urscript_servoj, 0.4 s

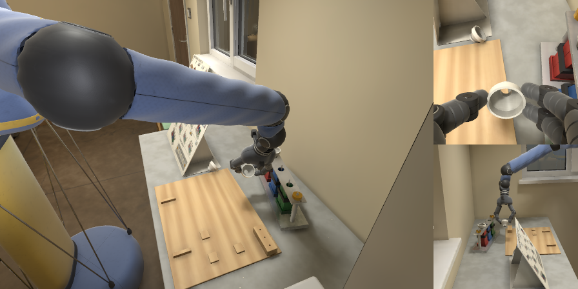R joints 82 57 -106 84 -50 24 135, 794 -386 902, 2 52 -85, 97 -21 -10, 43, tips 0 -34 176, 15 30 178, -15 33 178. Torso joints 846. Base. Camera 462 -1011 1471, 27 79 -54, 94 -34 -4
servoj([1.4286, 0.9955, -1.8521, 1.4740, -0.8746, 0.4234, 2.3509])
rq_move(183)
set_thumb([0.000, -0.034, 0.176])
set_index([0.015, 0.030, 0.178])
set_middle([-0.015, 0.033, 0.178])
set_torso([0.846])
set_base([0.000, 0.000, 0.0000])

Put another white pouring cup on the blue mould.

servoj([1.6280, 0.7306, -1.9904, 1.3128, -1.1828, 0.2422, 2.3943])
rq_move(208)
set_thumb([0.000, -0.030, 0.176])
set_index([0.015, 0.026, 0.177])
set_middle([-0.015, 0.030, 0.177])
